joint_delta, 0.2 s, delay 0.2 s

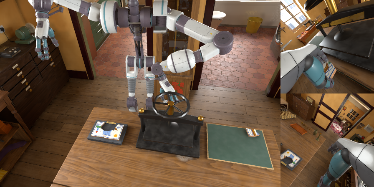R joints 12 115 17 118 98 -61 38, 561 -408 580, 0 0 -100, 100 0 0, 119, tips 21 -14 152, 30 130 154, 6 130 155. L joints 93 56 -118 136 34 -100 139, 458 263 114, 2 2 -100, -64 -77 -2, 66, tips 21 -15 153, 30 -103 154, 6 -101 154. Torso joints 546. Base. Camera 1468 242 1098, -73 -13 -67, -12 99 -6

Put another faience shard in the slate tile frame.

R502498499500500500500500t500500500 L489346514486506481484486t500490500i500507500m500504499 B500500500
